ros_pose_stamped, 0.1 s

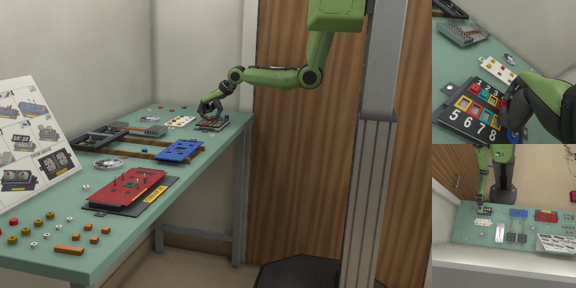R 516 -186 22, 3 -3 -100, 100 -4 3, 4, tips 17 33 107, 19 59 108, 7 45 63, -10 42 56. Base. Camera -4 1564 454, 26 -92 -28, -96 -28 3
pose: {position: {x: 0.5164, y: -0.1864, z: 0.0217}, orientation: {x: 0.721, y: 0.692, z: -0.001, w: 0.019}}
gripper: {position: 0.0042}
thumb: {thumb_x: 0.0174, thumb_y: 0.0328, thumb_z: 0.1067}
index: {index_x: 0.0185, index_y: 0.0590, index_z: 0.1079}
middle: {middle_x: 0.0066, middle_y: 0.0449, middle_z: 0.0631}
ring: {ring_x: -0.0099, ring_y: 0.0421, ring_z: 0.0563}
base: {forward: 0.0000, left: 0.0000, turn_left: 0.000}

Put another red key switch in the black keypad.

pose: {position: {x: 0.5164, y: -0.1864, z: 0.0182}, orientation: {x: 0.721, y: 0.693, z: 0.000, w: 0.021}}
gripper: {position: 0.0000}
thumb: {thumb_x: 0.0177, thumb_y: 0.0381, thumb_z: 0.1043}
index: {index_x: 0.0192, index_y: 0.0547, index_z: 0.1059}
middle: {middle_x: 0.0066, middle_y: 0.0450, middle_z: 0.0631}
ring: {ring_x: -0.0099, ring_y: 0.0413, ring_z: 0.0569}
